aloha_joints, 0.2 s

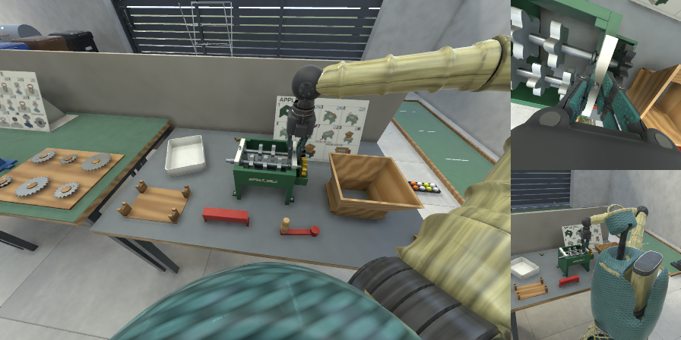R joints 153 62 36 130 -68 -79 79, 533 -316 206, 0 -1 -100, -44 -90 1, 15. Torso joints 511. Base. Head -19 46. Camera 127 -27 601, 66 -23 -72, -32 -95 0
[2.664, 1.074, 0.627, 2.266, -1.180, -1.371, 1.379, 0.14, 0.511, 0.000, 0.000, 0.000, -0.331, 0.799]

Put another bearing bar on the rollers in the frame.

[2.653, 1.075, 0.625, 2.269, -1.193, -1.361, 1.383, 0.00, 0.512, 0.000, 0.000, 0.000, -0.330, 0.799]
